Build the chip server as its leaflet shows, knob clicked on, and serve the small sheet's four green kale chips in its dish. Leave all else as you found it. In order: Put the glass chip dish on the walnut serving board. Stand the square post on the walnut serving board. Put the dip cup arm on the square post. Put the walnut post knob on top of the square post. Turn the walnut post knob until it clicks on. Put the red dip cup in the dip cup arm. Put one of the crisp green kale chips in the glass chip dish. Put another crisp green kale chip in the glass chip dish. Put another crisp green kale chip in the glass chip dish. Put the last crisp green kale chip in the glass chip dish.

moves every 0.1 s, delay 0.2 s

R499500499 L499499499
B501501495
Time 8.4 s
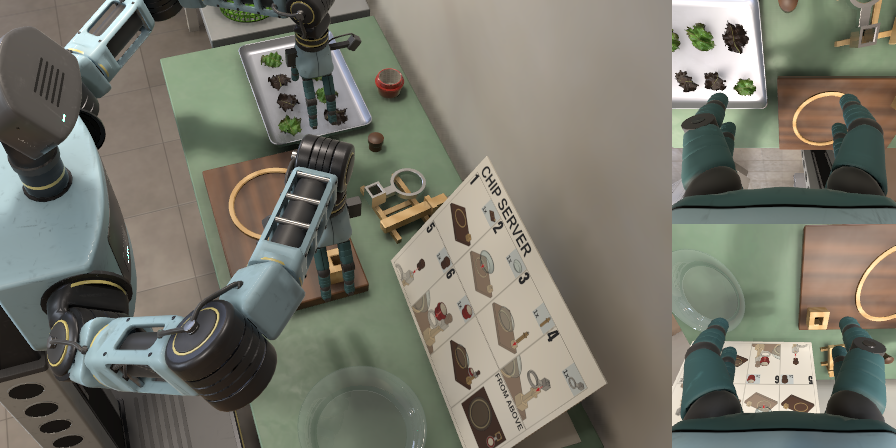C555 R495743408500600500471500596112t519434631i519566631m481566631r481434631e467683337 L489755508500600500529500404112t519566631i519434631m481434631r481566631e416711532

B504505482
B509510465
B514515449
B517518437
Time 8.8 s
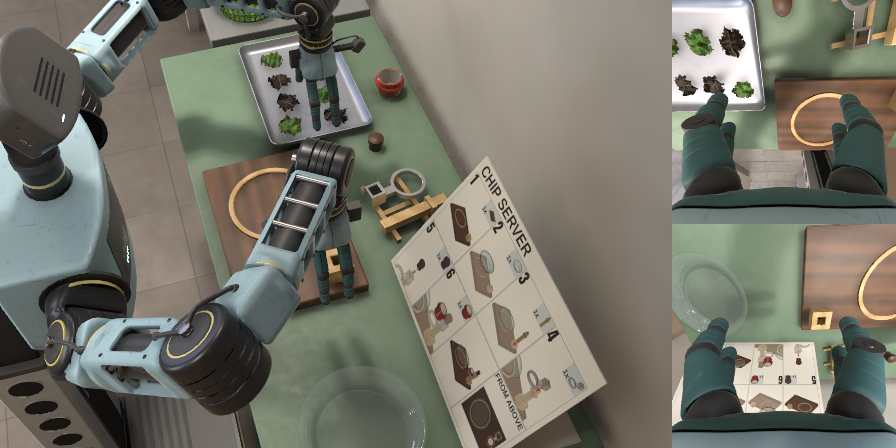C555 R495743406500600500474500597112t519434631i519566631m481566631r481434631e466683336 L492755506500600500526500403112t519566631i519434631m481434631r481566631e419711532

L500501501 B518520431
B518520430
B517518435
B514515445
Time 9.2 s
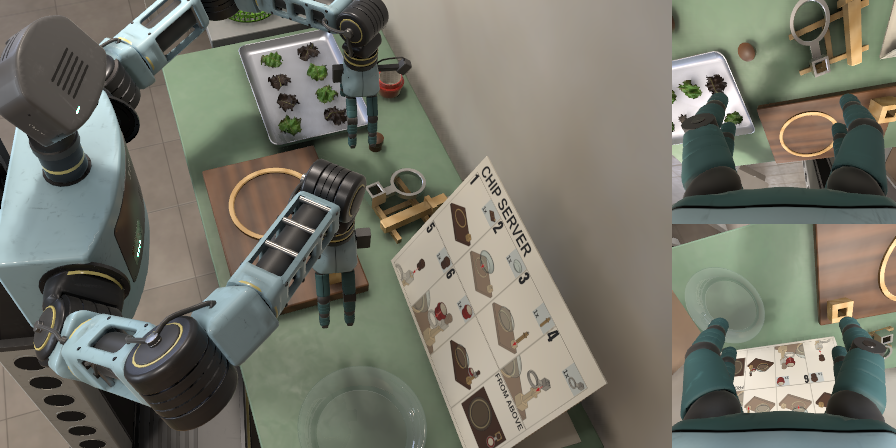C555 R498743394500600500494500600112t519434631i519566631m481566631r481434631e454683331 L515755492500600500506500400112t519566631i519434631m481434631r481566631e450711532

B510511460
B506507478
hold
hold
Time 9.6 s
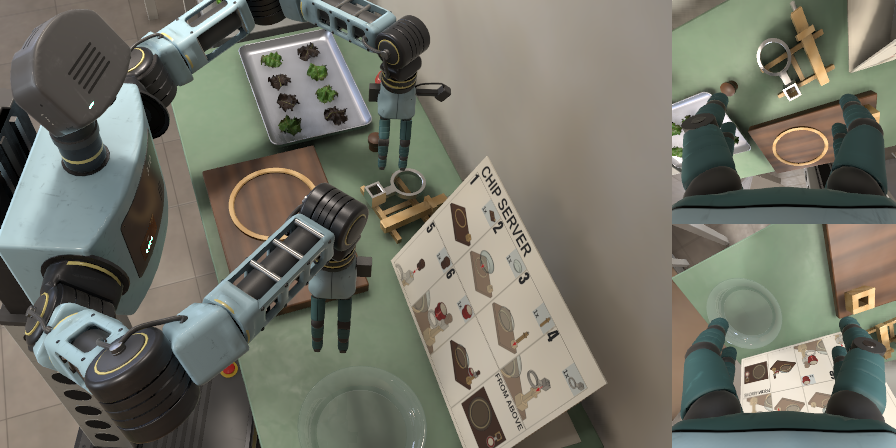C555 R498743386500600500506500600112t519434631i519566631m481566631r481434631e446683329 L527755481500600500493500400112t519566631i519434631m481434631r481566631e467711529

hold
hold
hold
hold
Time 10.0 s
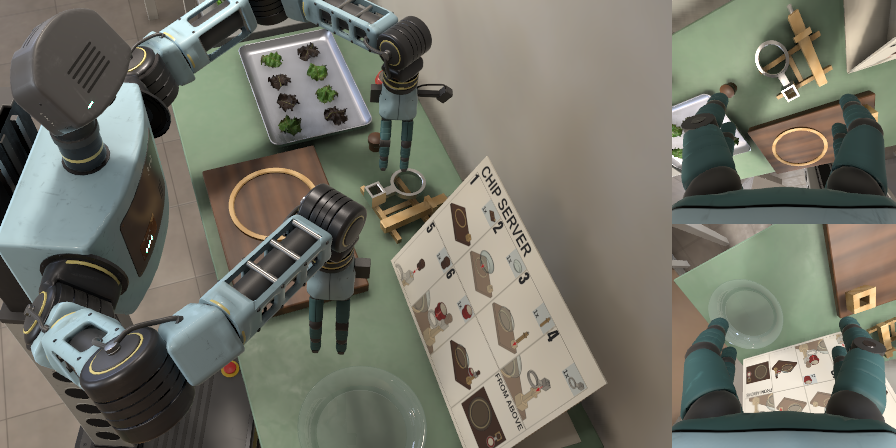C555 R497743386500600500506500600112t519434631i519566631m481566631r481434631e446683329 L526755481500600500493500400112t519566631i519434631m481434631r481566631e467711529

R499499500
hold
hold
R497501491501502499500t500512500i500488500m500488500r500512500
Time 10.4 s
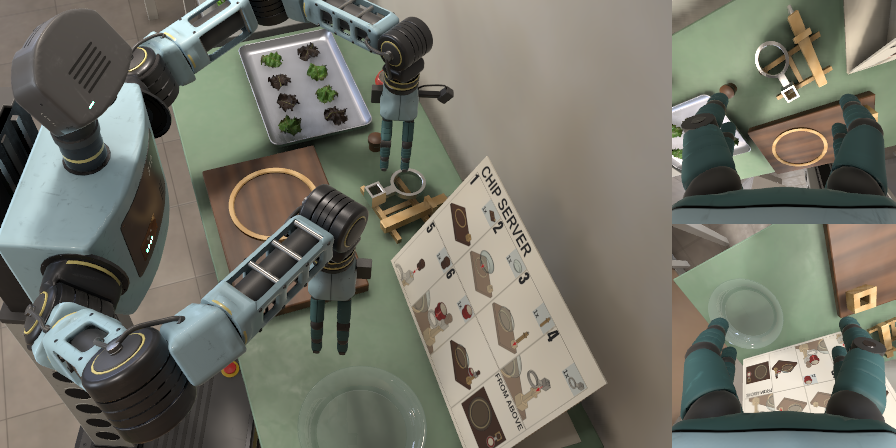C555 R498743386500600500506500600112t519434631i519566631m481566631r481434631e446683329 L527755481500600500493500400112t519566631i519434631m481434631r481566631e467711529

R495504480503504497500
R492514463507510494500t500511500i500489500m500489500r500511500
R488525449512516491500t500510499i500490499m500490499r500510499
R486537440516521489500t500511500i500490500m500490500r500510500e448561433
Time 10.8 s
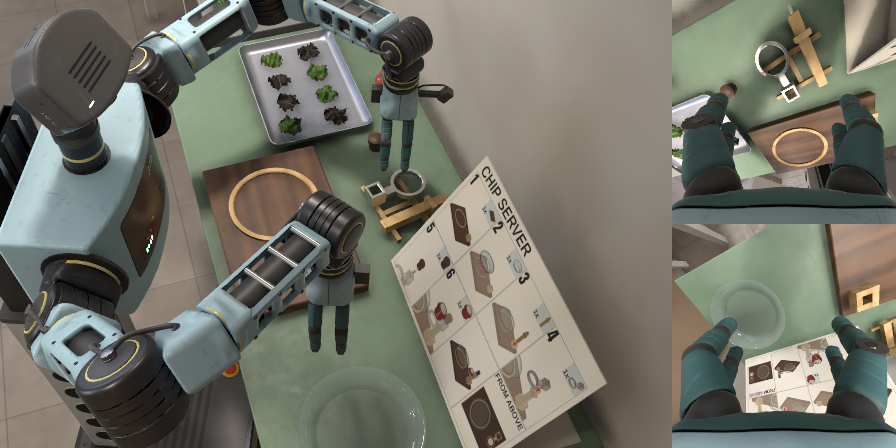C555 R497744383501600501509499600095t519445632i519556632m481556632r481444632e445684327 L527755482500600500493500400112t519566631i519434631m481434631r481566631e467711529

R484544438519523489500t500511500i500489500m500489500r500511500e440584434
R484550438521524489500t500512500i500489500m500489500r500511500e431599445
R485552438522525490500t500511500i500489500m500489500r500511500
R486554438522525491500t500512500i500489500m500489500r500511500
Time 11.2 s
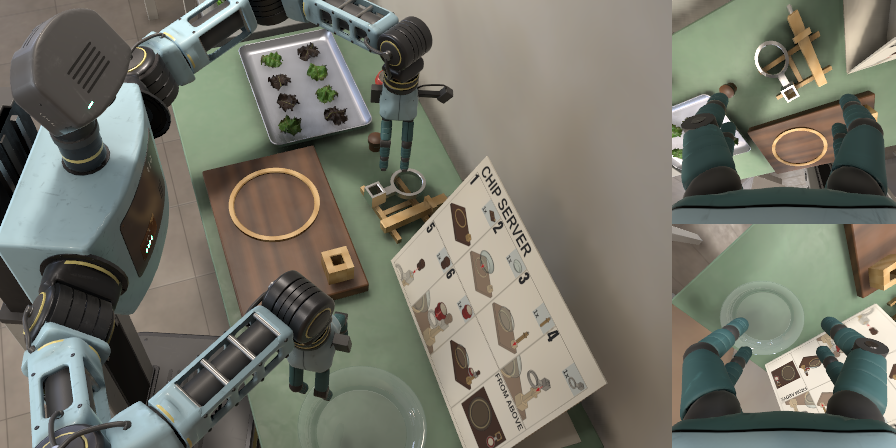C555 R494754366514598517527480594072t519457631i519545631m481545631r481455631e431699308 L527755481500600500493500400112t519566631i519434631m481434631r481566631e467711529

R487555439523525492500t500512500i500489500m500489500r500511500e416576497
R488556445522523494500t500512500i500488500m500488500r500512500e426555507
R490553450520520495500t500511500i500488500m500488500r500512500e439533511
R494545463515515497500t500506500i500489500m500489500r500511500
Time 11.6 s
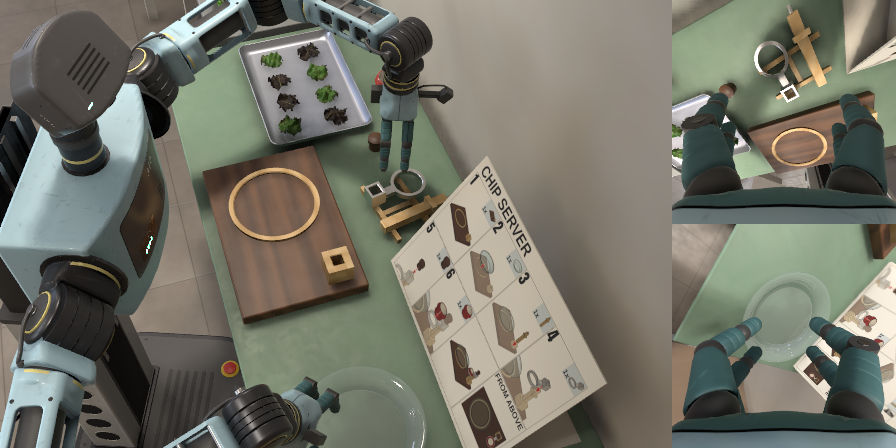C555 R490770348530589535546455576045t519471631i519533632m481533632r481467632e406729299 L527755481500600500493500400112t519566631i519434631m481434631r481566631e467711529

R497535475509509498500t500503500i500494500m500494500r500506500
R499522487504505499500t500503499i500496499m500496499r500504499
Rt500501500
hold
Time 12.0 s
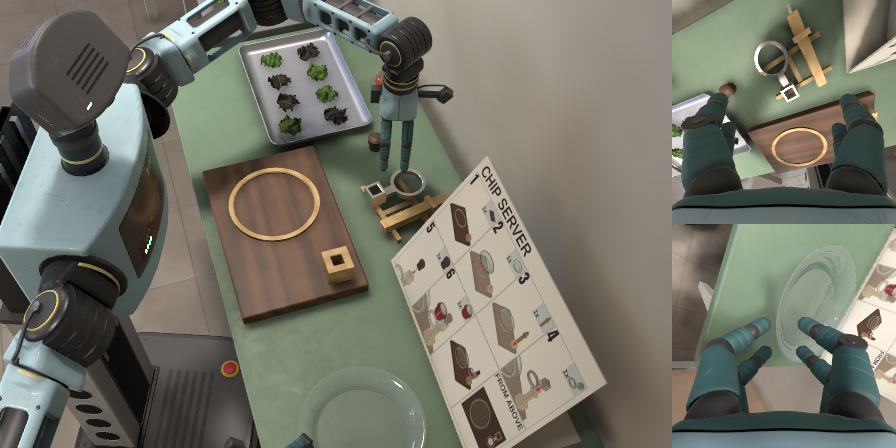C555 R489784337539581543554441560026t519479631i519522632m481522632r481478632e391737302 L527755481500600500493500400112t519566631i519434631m481434631r481566631e468711529

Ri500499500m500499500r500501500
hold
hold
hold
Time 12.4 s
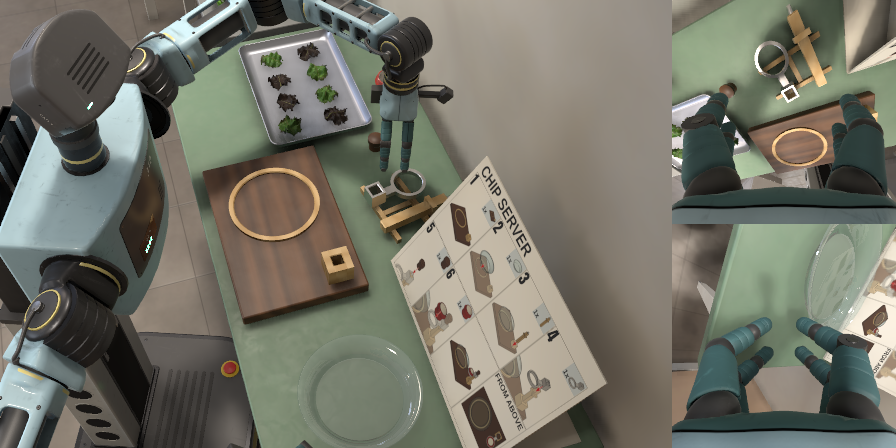C555 R489786336540581543555441559024t519480631i519520631m481520631r481480631e391737303 L527755481500600500493500400112t519566631i519434631m481434631r481566631e468711529

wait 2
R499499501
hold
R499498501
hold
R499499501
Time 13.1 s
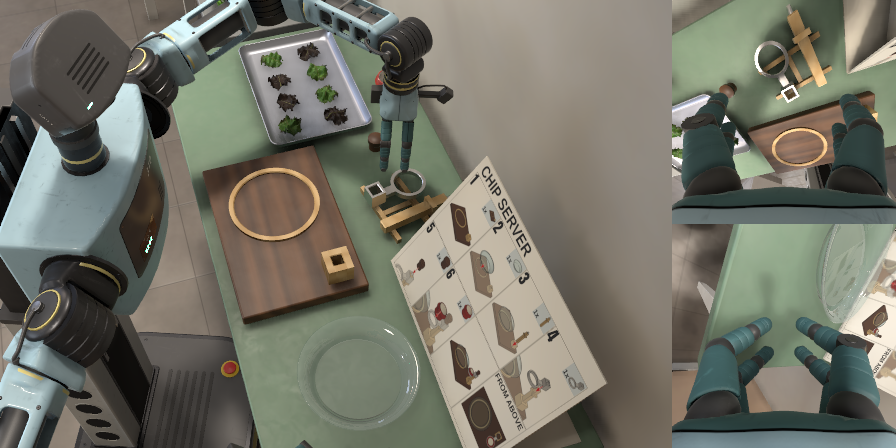C555 R489786336540581543555441559024t519480631i519520631m481520631r481480631e391737303 L527755481500600500493500400112t519566631i519434631m481434631r481566631e468711529

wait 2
R500494506500498500500
R502490512500495500500
R505488525500490500500
R509491537499486500500
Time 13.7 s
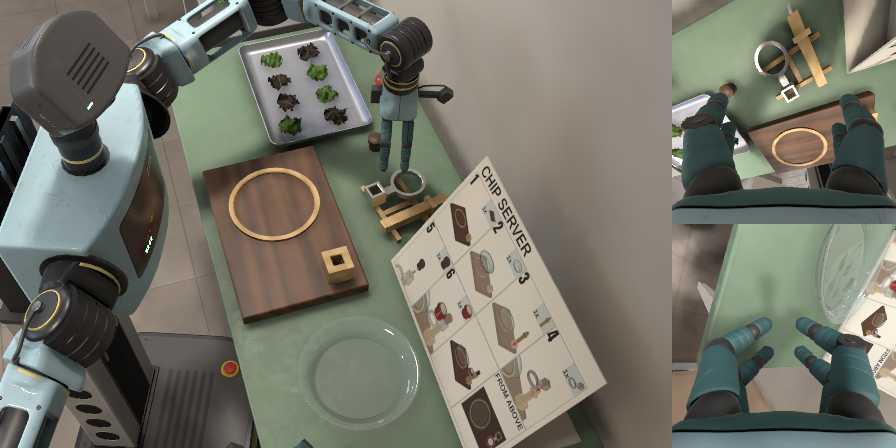C555 R489785337540581543555441559024t519480631i519520631m481520631r481480631e391737303 L527755481500600500493500400112t519566631i519434631m481434631r481566631e468711529

R511497544500483500500
R511503544500483500500
R509507536500486500500
R507509526500490499500
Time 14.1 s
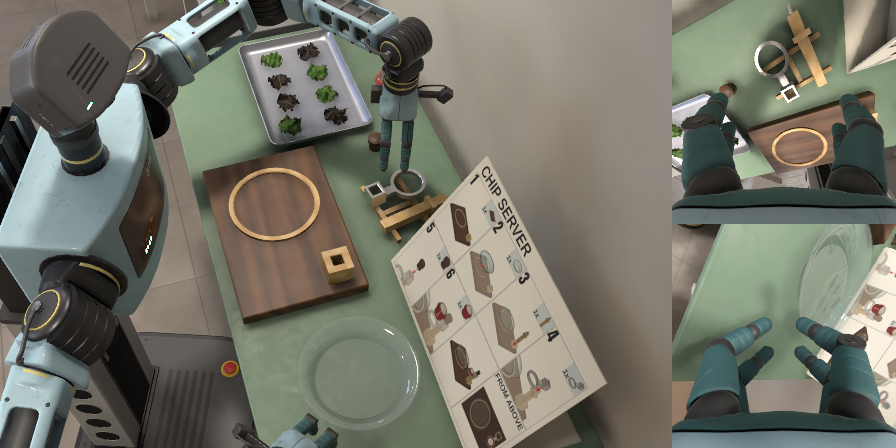C555 R492783349532581549545442568024t519480631i519520631m481520631r481480631e401731300 L527755481500600500493500400112t519566631i519434631m481434631r481566631e468711529

R504507516
hold
hold
hold
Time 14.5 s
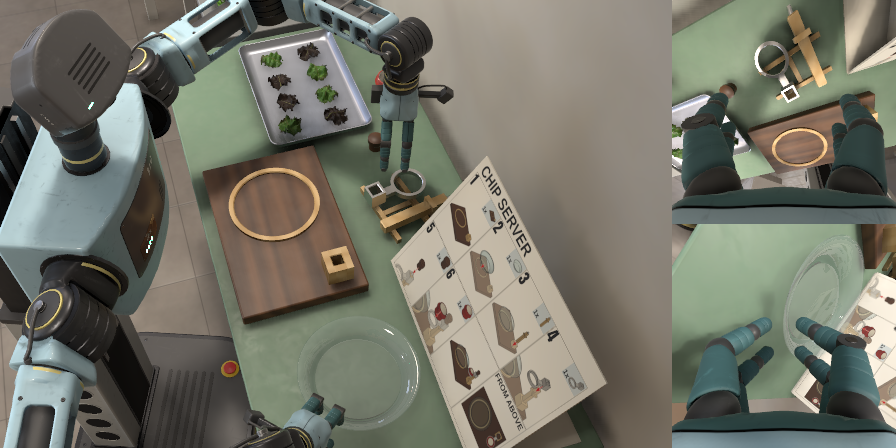C555 R494785355528581551538442571024t519480631i519520631m481520631r481480631e408728299 L527755481500600500493500400112t519566631i519434631m481434631r481566631e468711529

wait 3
R501505504501500500500
R503511508
R506518512
R507520514
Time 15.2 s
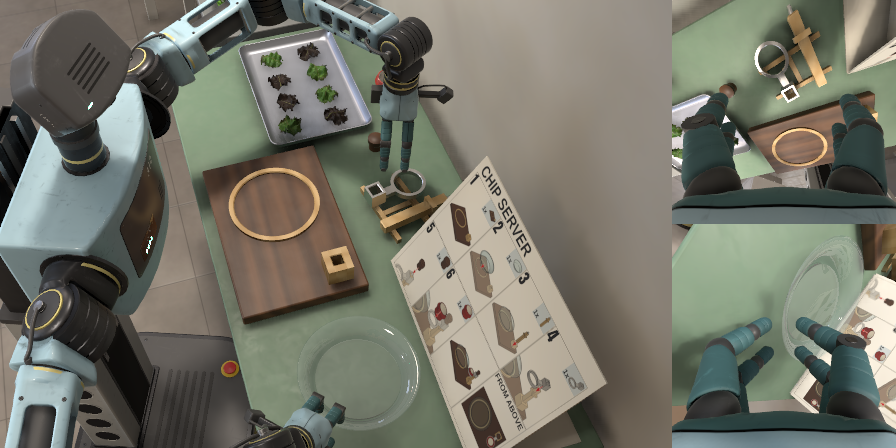C555 R495786356528581552538441571024t519480631i519520631m481520631r481480631e410728299 L527755481500600500493500400112t519566631i519434631m481434631r481566631e468711529

R506520514
R505517513500500500500
R503512509
hold
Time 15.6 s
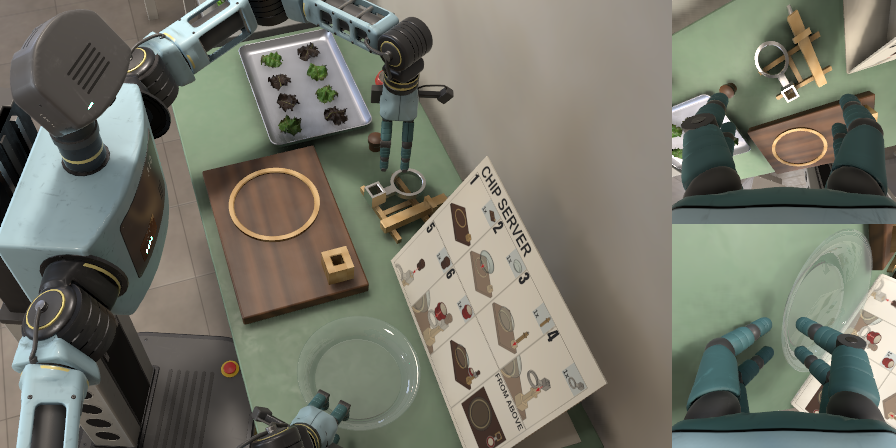C555 R497792360528581552538441571024t519480631i519520631m481520631r481480631e416726300 L527755481500600500493500400112t519566631i519434631m481434631r481566631e468711529

hold
hold
hold
Rt500506500i500495500m500495500r500505500
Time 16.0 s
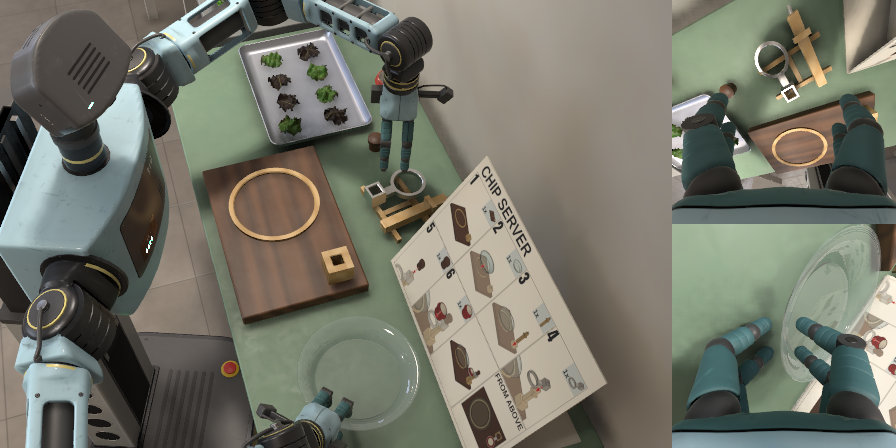C555 R498795362528581552538441571024t519480631i519520631m481520631r481480631e418725300 L527755481500600500493500400112t519566631i519434631m481434631r481566631e467711529

hold
Rt500506500
Rt500506500i500495500m500495500r500505500
Rt500506500i500495500m500495500r500505500
Rt500506500i500495500m500495500r500505500
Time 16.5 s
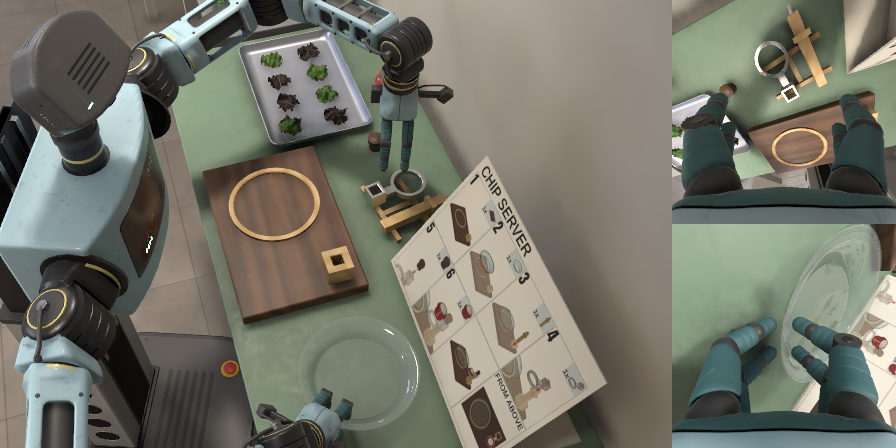C555 R498795362528581552538441571013t519486631i519516631m481516631r481484631e418725300 L527755481500600500493500400112t519566631i519434631m481434631r481566631e467711529

Rt500506500i500495500m500498500r500505500
Rt500505500i500501500m500501500r500505500
Ri500501500m500501500r500505500
R499497500503500498500t500501499r500505500
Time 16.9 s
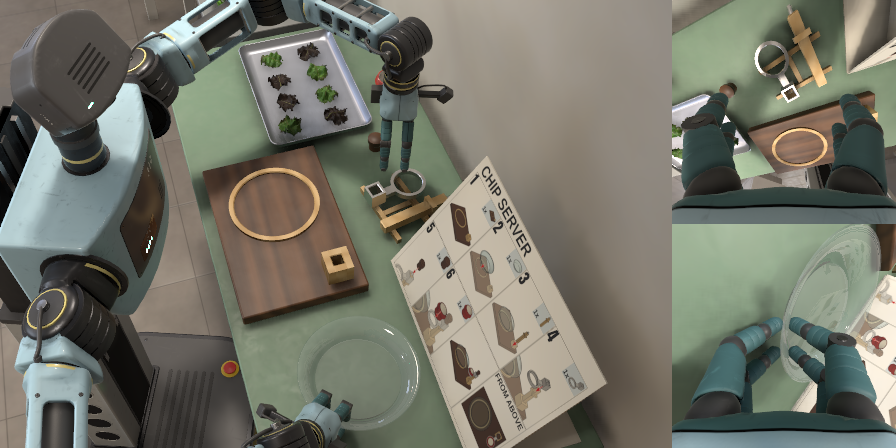C555 R498795362528581552538441571002t519493632i519512631m481513631r481490631e418725300 L527755481500600500493500400112t519566631i519434631m481434631r481566631e467711529

R499494500507500496500t500507497i500489496m500489496r500508497
R498491500511500495500t500518490i500472486m500473486r500523486
R498489499513500494500t500527482i500461472m500461473r500534472
R498487498514500493500t500529479i500460468m500460469r500536468
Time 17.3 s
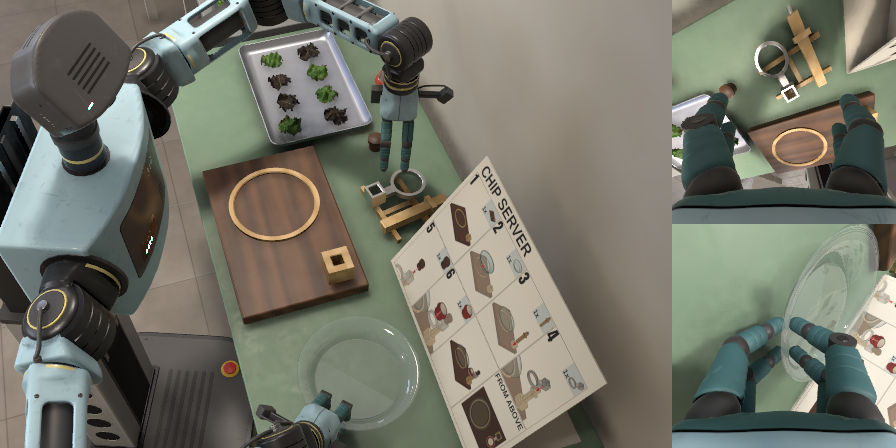C555 R498794362529578555537437569000t519495631i519511631m481512631r481495631e415726300 L527755481500600500493500400112t519566631i519434631m481434631r481566631e468711529

R498487498515500492500
R498486499515500492500t500527481i500460468r500535470
R498485499515500492500r500534471
R499482499514500492500t500526482i500459467m500460468
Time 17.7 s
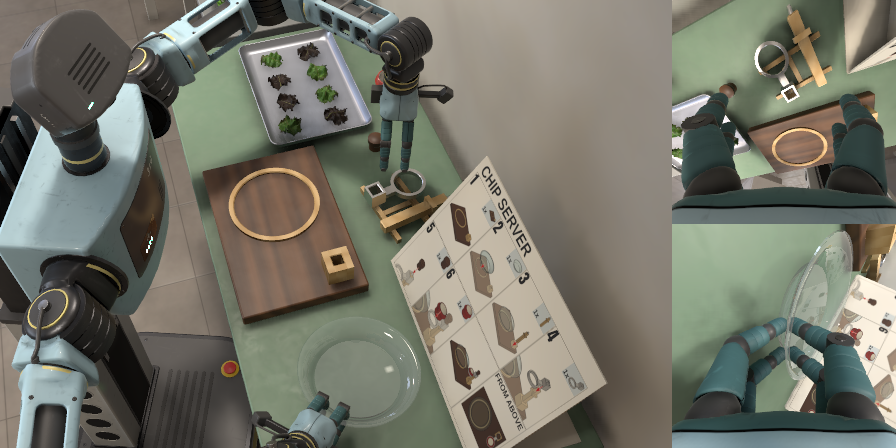C555 R497790361534567566532426559000t519497630i519511631m481510631r481497629e410728299 L527755481500600500493500400112t519566631i519434631m481434631r481566631e467711529

R498479502513500493500
R494470513510498495500
R490462528506495497500
R484459546503492498500
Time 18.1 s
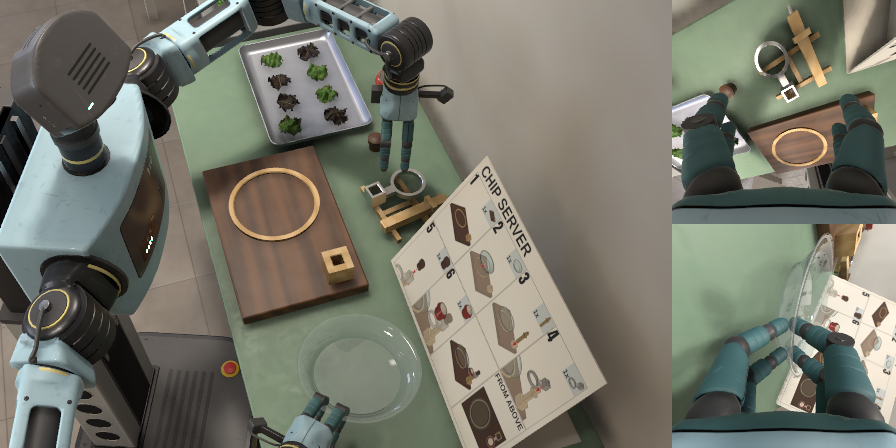C555 R497785362539555574526416548000t519498629i519511632m481511631r481497629e406729299 L527755481500600500493500400112t519566631i519434631m481434631r481566631e467711529

R480462560501489499500
R476470569500488500500t499524483i500458465m500459466r500533472
R474476574500487500500
R473483577501487499500
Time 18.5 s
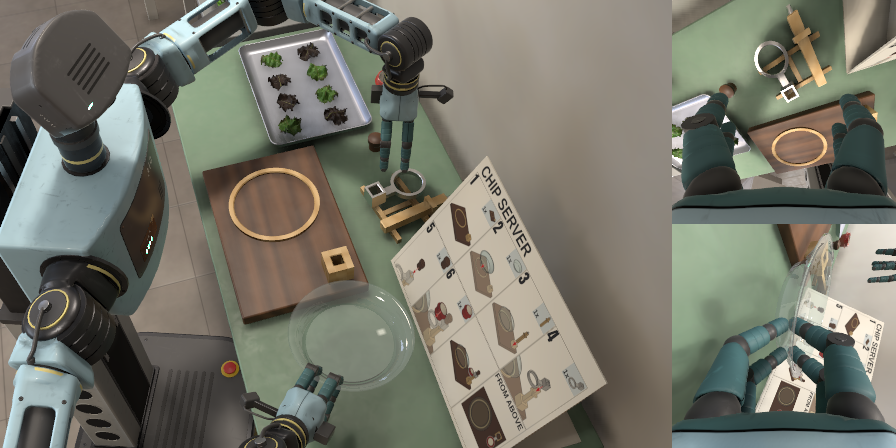C555 R494775372535552578522415548000t519498629i519511632m481511631r481497629e407729299 L527755481500600500493500400112t519566631i519434631m481434631r481566631e468711529

R472487578502486499500
R472491579502486499500
R472495579502486500500t500524484r500533473
R472499579502486500500
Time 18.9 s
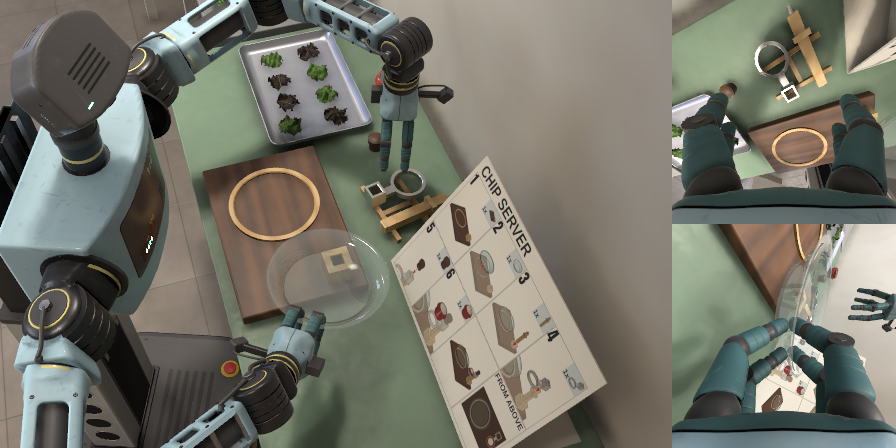C555 R486769398522553582514415551000t519498629i519511632m481511631r481497629e423724301 L527755481500600500493500400112t519566631i519434631m481434631r481566631e468711529

R472503579502486499500
R472508579502487499500
R472513577503487499500
R474520571503488500500
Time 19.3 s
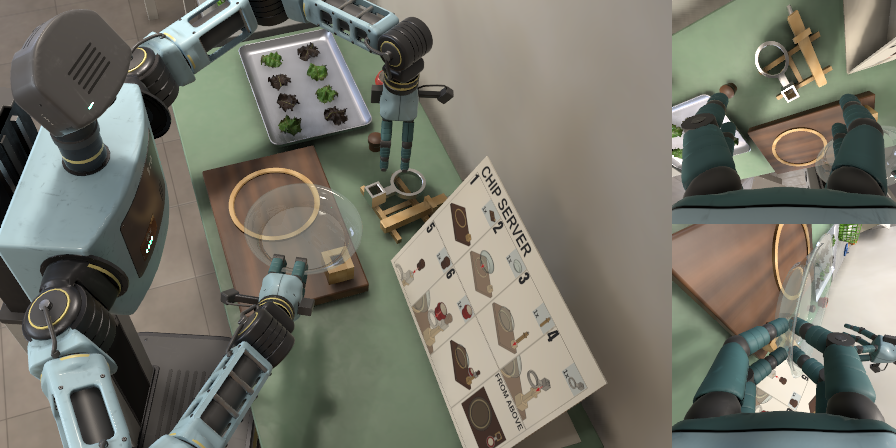C555 R479769422510553584507415553000t519498629i519511632m481511631r481497629e446716311 L527755481500600501493501400112t519566631i519434631m481434631r481566631e467711529

R477526561503489500500i500457464r500532474
R482529544502492499500e540499557
R487527527502495499500e525508538
R493519513
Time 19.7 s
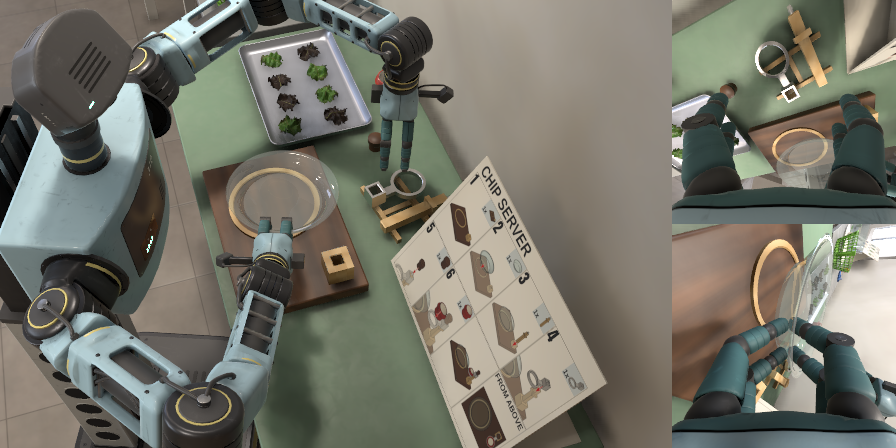C555 R472775443499552585500415552000t519498629i519511632m481511631r481497629e465709332 L527755482500600500493500400112t519566631i519434631m481434631r481566631e467711529

R497511505
Rt500523485i500457463m500459465r500532475
hold
hold
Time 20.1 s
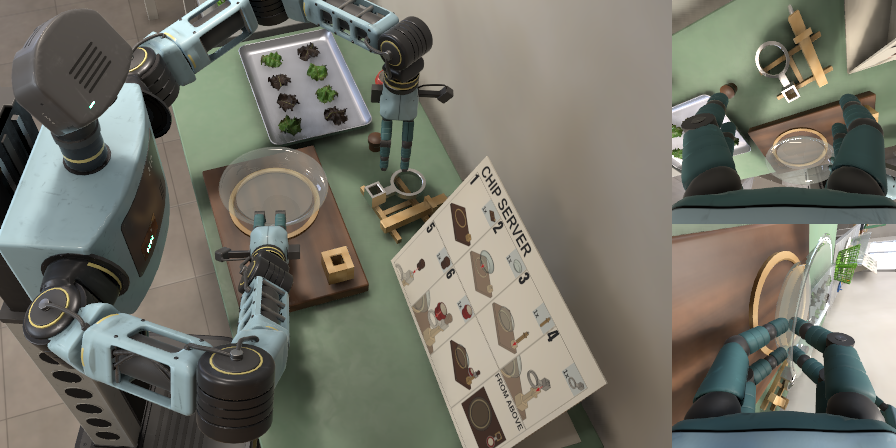C555 R470781448497551586498414551000t519498629i519511632m481511631r481497629e468710338 L527755482500600500493500400112t519566631i519434631m481434631r481566631e467712529

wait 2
R498499499
R498499499502500500500
R497499498
hold
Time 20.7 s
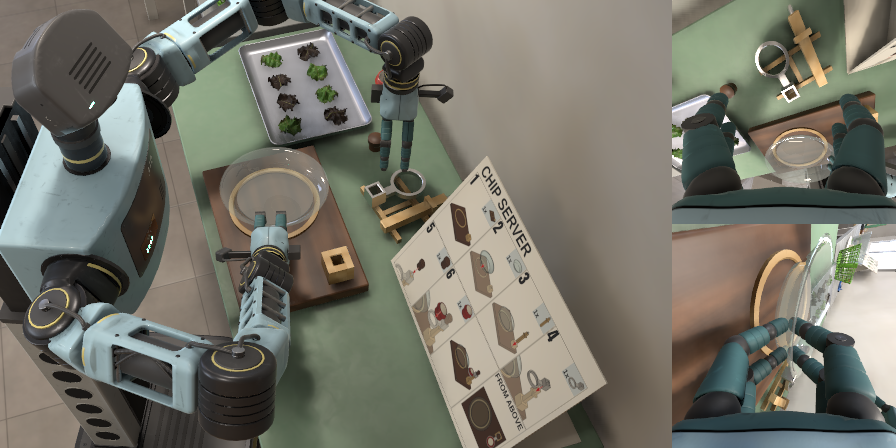C555 R470782449497552586498414551000t519498629i519511632m481511631r481497629e468710338 L527755482500600500493500400112t519566631i519434631m481434631r481566631e467712529

hold
Rt499522486i500457462m500458464r500532476
hold
hold
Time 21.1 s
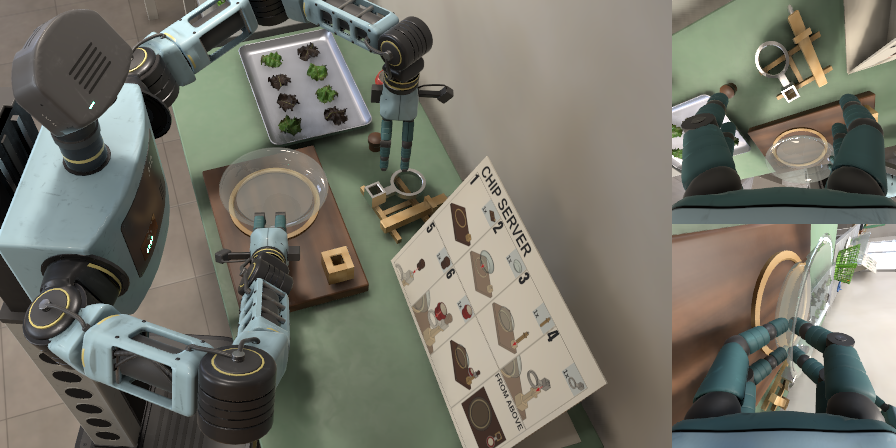C555 R470782448497551586498414551000t519498629i519511631m481511631r481497629e468710338 L527755482500600500493500400112t519566631i519434631m481434631r481566631e467712529

R497503500499500499500
R496506499497499498500
R496508499496499497500
R497507499496500498500
R498505499496500498500
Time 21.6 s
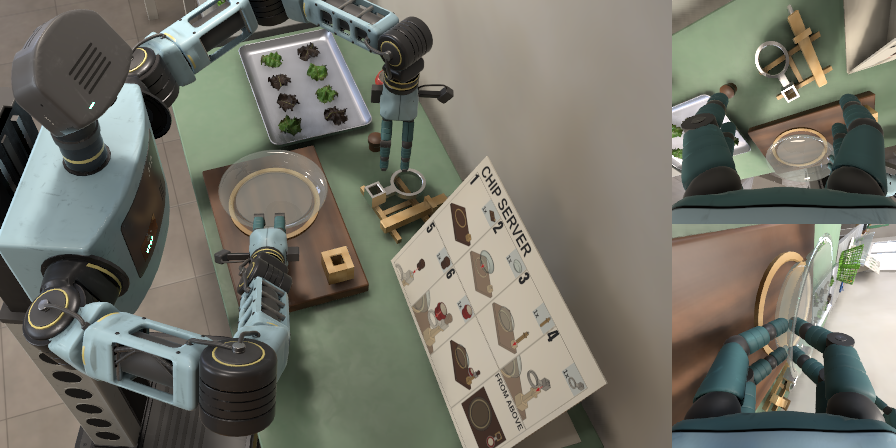C555 R469783448497554584497416553000t519498629i519511631m481511631r481497629e469707341 L527755482500600500493500400112t519566631i519434631m481434631r481566631e467712529

R498504499496500499500t500522487i500457461r500531477
R498504499496500499500
R499504500496500500500
R499504500496500500500
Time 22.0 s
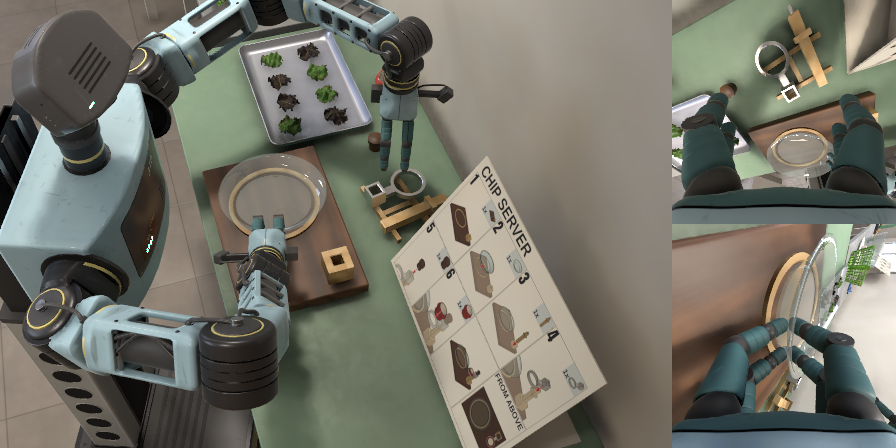C555 R469785448498557582496418557000t519497630i519511631m481510631r481497629e469704345 L527755482500600500493500400112t519566631i519434631m481434631r481566631e467712529

R499504500495500500500
R498505500495500499500
R498504500496500499500
R498503500497500500500
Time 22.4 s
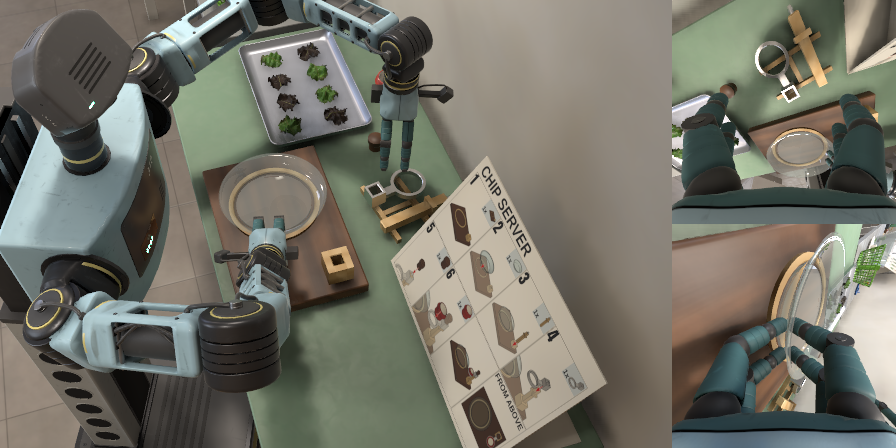C555 R469787448498562579496421562000t519497630i519510631m481510631r481496629e469699350 L527755482500600500493500400112t519566631i519434631m481434631r481566631e467712529

hold
hold
hold
hold
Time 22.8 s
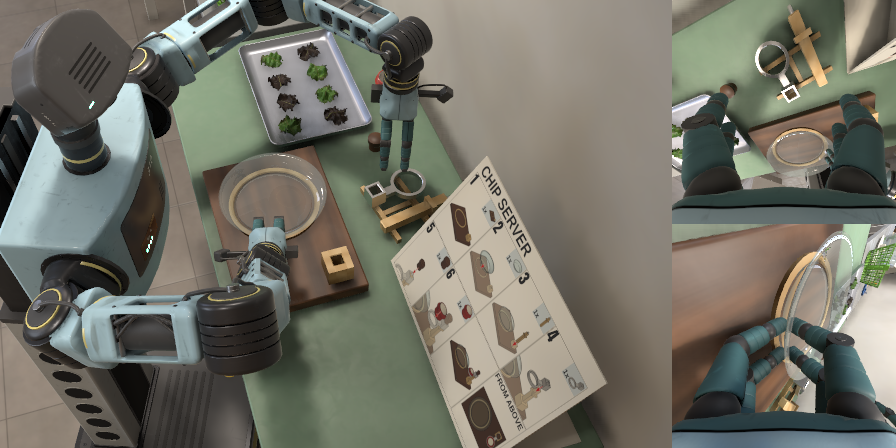C555 R469788448498564577496423564000t519497630i519510631m481509631r481496629e469698352 L527755482500600500493500400112t519566631i519434631m481434631r481566631e467712529

Rt500513494i500474485m500476486r500518490 L504501497500497500500t500488500i500512500m500512500r500488500
Rt500499500i500500501m500499500r500499500 L511504495500494500500
Rt500498500i500502500m500502500r500498500 L521517491500486500500t500489500i500511500m500511500r500489500
Rt500496500i500504500m500504500r500496500 L528531488500479500500t500489499i500510499m500510499r500490499
Rt500489500i500508499m500508499r500491500 L533545486500473500500t500489500i500511500m500511500r500489500
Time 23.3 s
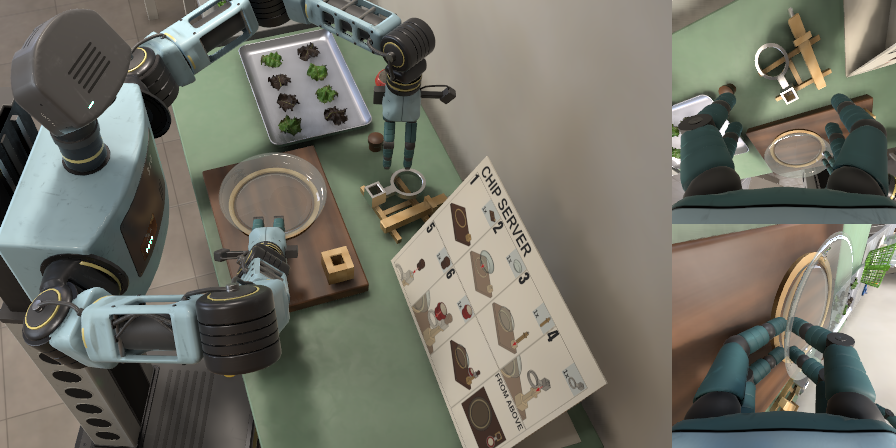C555 R469788448498564577496423564000t519496631i519512632m481511631r481495630e469698352 L528756481500600500497500400096t519555631i519444632m481444632r481556632e468712528

Rt500488500i500509499m500509499r500489501 L535553485501469499500t500489500i500511500m500511500r500489500
R499500500t500491500i500505499m500506500r500492501 L533554484501470499500t500488500i500512500m500512500r500488500
Ri500499500m500500501 L529550484501472499500t500488500i500511500m500511500r500489500
Rm500497500 L522541486500479499500t500488500i500511500m500511500r500489500
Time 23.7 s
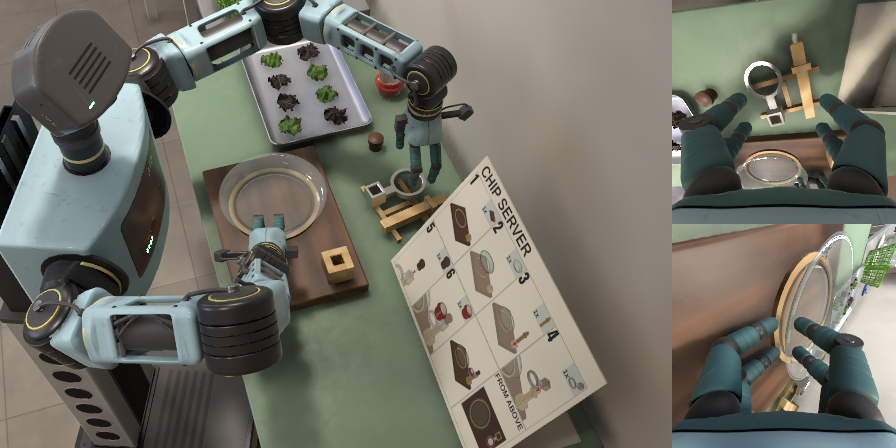C555 R469788448498564577496423564020t519484631i519520631m481520631r481485630e469698352 L540771476499600500528501404069t519541631i519457631m481457631r481543631e476717518

R499498498m500497500 L516530489500485498500t500488500i500512500m500512500r500488500
R498491493 L509518493t500495500i500512500m500512500r500488500
R499483485r500499500 L504509496t500495500i500506500m500506500r500494500
R499474474499500499500 Lt500496500i500506500m500506500r500494500
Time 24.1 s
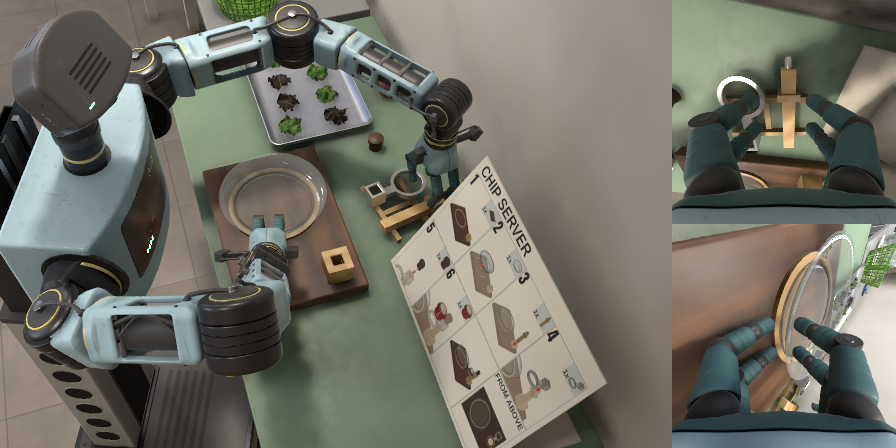C555 R469787448498564577496423564019t519483631i519517631m481517631r481484631e469698352 L546782472499600500546501411042t519528631i519470631m481470631r481530631e480722511

R502468463497500499500 Lt500495499i500506499m500506499r500494499
R504466449491500499500 Lt500488497i500518495m500518495r500482495
R506466436485500500500 L499499499500500500500t500499500i500502500m500502500r500498500
R507468427480500500500 Lt500502501
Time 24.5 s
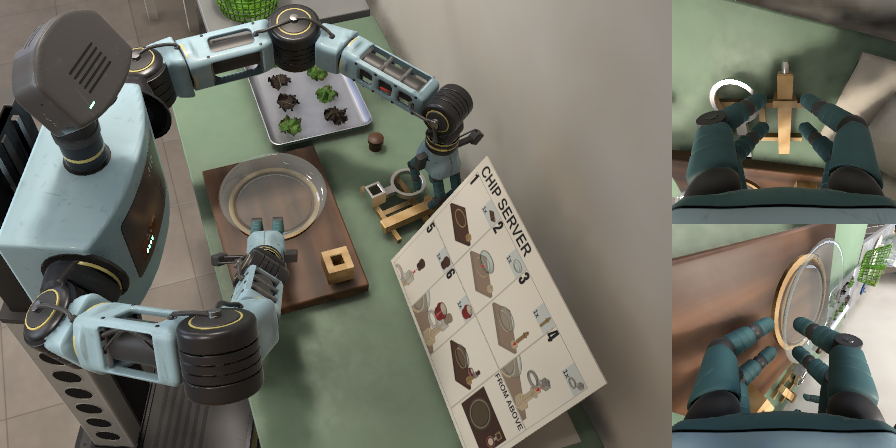C555 R470779438499566575495425566018t519483631i519517631m481517631r481483631e462694338 L546783472500600500547500412027t519522630i519478630m481478630r481522630e480722510

R507470423477499500500e443493445 Li500493502m500493502r500507502
R507472421476499500500e445506448
R508473420476499500500e451522451 Lt500501500
R510475419475500500500e458534455
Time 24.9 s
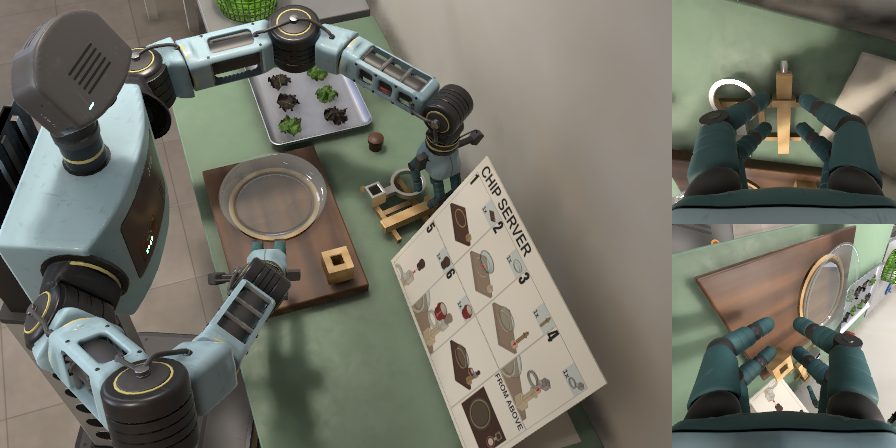C555 R472770415499580560495440580018t519483631i519517631m481517631r481483631e444691320 L546783472500600500547500412030t519523631i519477631m481477631r481523631e480722510

R511476417475500499500e464539463
R511477416475501499500e469536472
R510477416475501499500e472529479
R510477417475501499500
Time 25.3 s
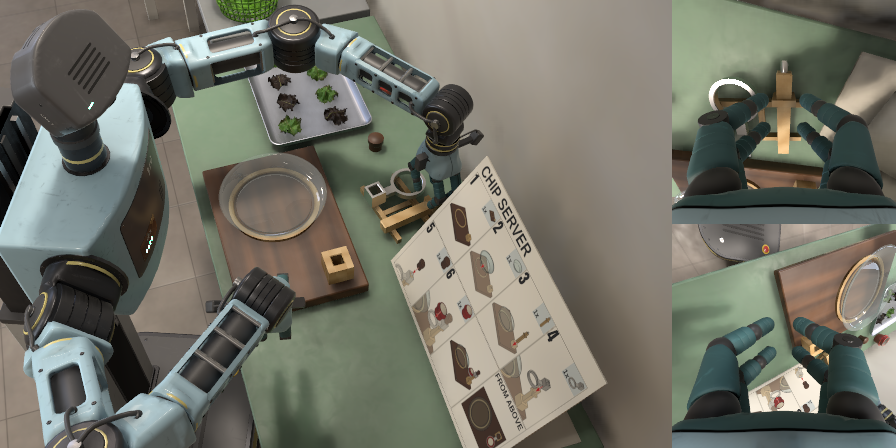C555 R475763390499592539494461592018t519483631i519517631m481517631r481483631e431702307 L547783472500600500547500412031t519524631i519476631m481476631r481524631e480722510

R510477418474501500500
R509478422475500500500
R508480428478500500500
R506483441483500500500
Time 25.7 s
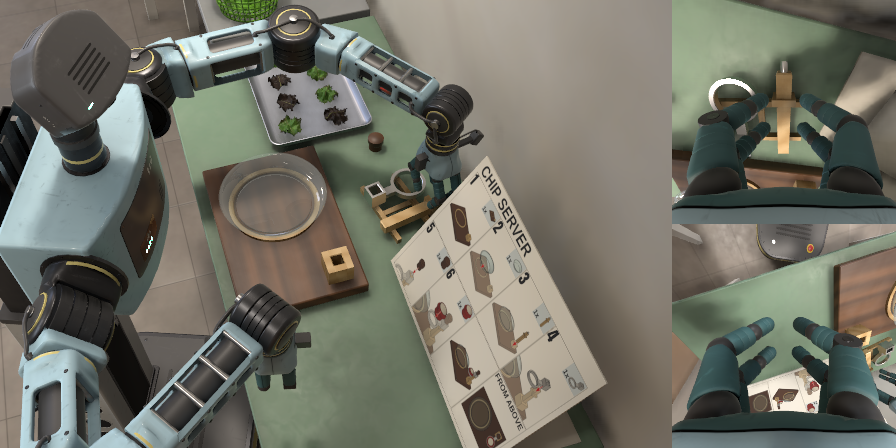C555 R478757368500598518495482598018t519483631i519517631m481517631r481483631e425708304 L546783472500600500547500412031t519524631i519476631m481476631r481524631e480722510

R504487455
R502492472
R501496485
R500498494
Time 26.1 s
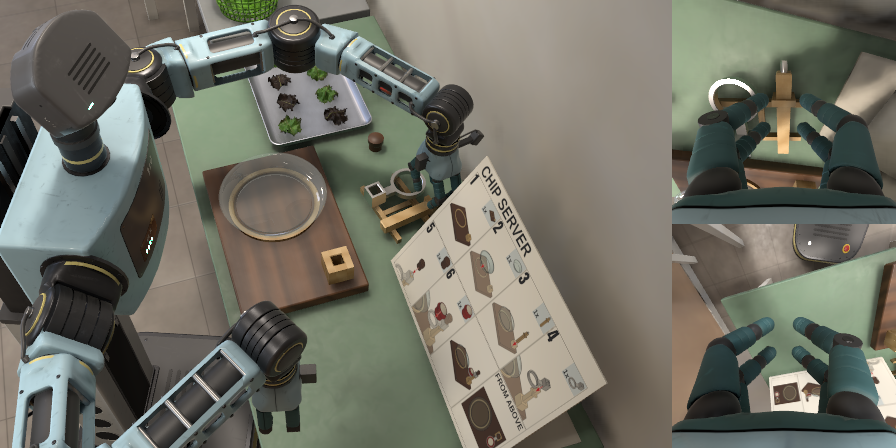C555 R479752350500600502494498600018t519483631i519517631m481517631r481483631e421711302 L547783472500600500547500412031t519524631i519476631m481476631r481524631e480722510

hold
hold
hold
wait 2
R500499501 L498499501
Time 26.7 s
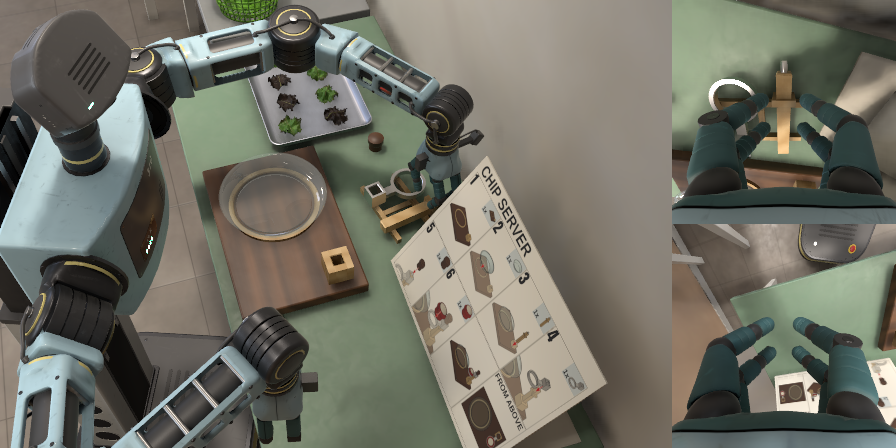C555 R480752347500600501495499600018t519483631i519517631m481517631r481483631e420712302 L547783472500600500547500412031t519524631i519476631m481476631r481524631e480722510

R500499502
hold
L498499501
hold
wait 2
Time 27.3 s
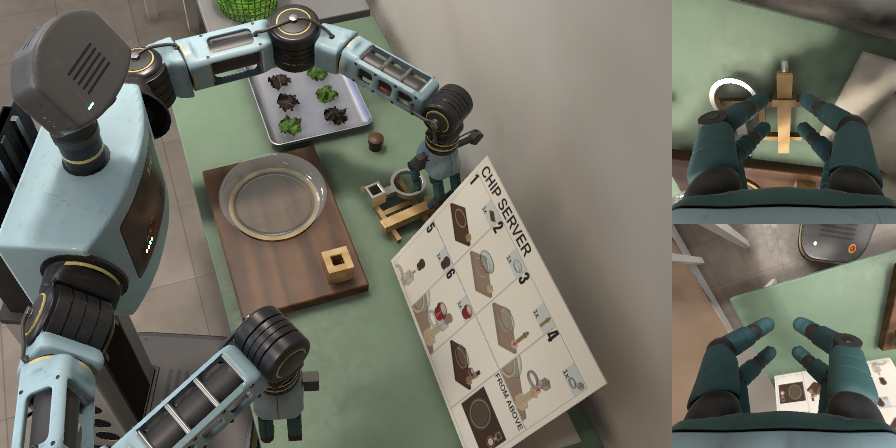C555 R480752348500600501495499600018t519483631i519517631m481517631r481483631e420711302 L546783472500600500547500412031t519524631i519476631m481476631r481524631e480722511

L499507500
L499514500
L499522500
L499525501
L499525501
